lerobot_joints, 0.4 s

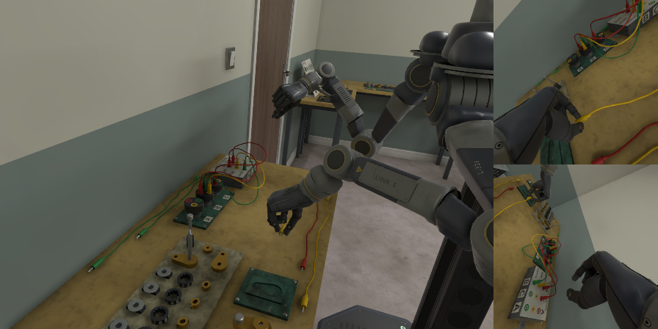R joints 27 32 -10 103 63 -93 -76, 523 -172 1040, 56 19 -80, 14 94 32, 8, tips 15 30 124, 15 63 126, 6 43 74, -10 40 66, -21 39 59. L joints 96 61 -117 125 26 -58 45, 382 257 878, 1 -2 -100, -100 1 -1, 0, tips 15 -35 124, 16 -56 125, 6 -44 65, -10 -41 57, -22 -41 52. Torso joints 602. Base. Camera 268 914 1333, 28 -87 -40, -94 -33 6
{"right_j1.pos": 27.1, "right_j2.pos": 31.6, "right_j3.pos": -9.8, "right_j4.pos": 102.9, "right_j5.pos": 62.6, "right_j6.pos": -93.2, "right_j7.pos": -75.8, "right_grip.pos": 8, "right_thumb_x.pos": 14.8, "right_thumb_y.pos": 30.4, "right_thumb_z.pos": 124.5, "right_index_x.pos": 15.4, "right_index_y.pos": 62.9, "right_index_z.pos": 125.6, "right_middle_x.pos": 6.2, "right_middle_y.pos": 43.5, "right_middle_z.pos": 74.2, "right_ring_x.pos": -9.7, "right_ring_y.pos": 39.9, "right_ring_z.pos": 65.8, "right_little_x.pos": -21.2, "right_little_y.pos": 38.8, "right_little_z.pos": 59.3, "left_j1.pos": 95.5, "left_j2.pos": 60.6, "left_j3.pos": -117.0, "left_j4.pos": 125.3, "left_j5.pos": 26.0, "left_j6.pos": -58.1, "left_j7.pos": 45.4, "left_grip.pos": 0, "left_thumb_x.pos": 14.7, "left_thumb_y.pos": -34.9, "left_thumb_z.pos": 124.4, "left_index_x.pos": 16.1, "left_index_y.pos": -55.9, "left_index_z.pos": 124.8, "left_middle_x.pos": 6.4, "left_middle_y.pos": -43.8, "left_middle_z.pos": 65.4, "left_ring_x.pos": -9.8, "left_ring_y.pos": -41.4, "left_ring_z.pos": 57.0, "left_little_x.pos": -21.7, "left_little_y.pos": -40.8, "left_little_z.pos": 51.9, "t1.pos": 601.7, "forward.pos": 0.0, "left.pos": 0.0, "turn_left.pos": 0.0}

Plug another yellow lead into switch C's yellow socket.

{"right_j1.pos": 22.8, "right_j2.pos": 33.3, "right_j3.pos": -11.7, "right_j4.pos": 102.7, "right_j5.pos": 59.6, "right_j6.pos": -89.8, "right_j7.pos": -71.8, "right_grip.pos": 8, "right_thumb_x.pos": 15.0, "right_thumb_y.pos": 31.1, "right_thumb_z.pos": 124.5, "right_index_x.pos": 14.8, "right_index_y.pos": 62.5, "right_index_z.pos": 125.5, "right_middle_x.pos": 6.6, "right_middle_y.pos": 43.9, "right_middle_z.pos": 73.7, "right_ring_x.pos": -9.8, "right_ring_y.pos": 40.3, "right_ring_z.pos": 65.7, "right_little_x.pos": -21.1, "right_little_y.pos": 39.0, "right_little_z.pos": 58.6, "left_j1.pos": 87.4, "left_j2.pos": 65.3, "left_j3.pos": -105.1, "left_j4.pos": 121.6, "left_j5.pos": 52.0, "left_j6.pos": -50.0, "left_j7.pos": 35.2, "left_grip.pos": 0, "left_thumb_x.pos": 16.5, "left_thumb_y.pos": -46.6, "left_thumb_z.pos": 120.9, "left_index_x.pos": 17.8, "left_index_y.pos": -46.3, "left_index_z.pos": 121.1, "left_middle_x.pos": 6.4, "left_middle_y.pos": -44.3, "left_middle_z.pos": 62.9, "left_ring_x.pos": -10.8, "left_ring_y.pos": -42.9, "left_ring_z.pos": 55.5, "left_little_x.pos": -21.8, "left_little_y.pos": -42.2, "left_little_z.pos": 51.1, "t1.pos": 601.7, "forward.pos": -0.1, "left.pos": 0.0, "turn_left.pos": 0.0}
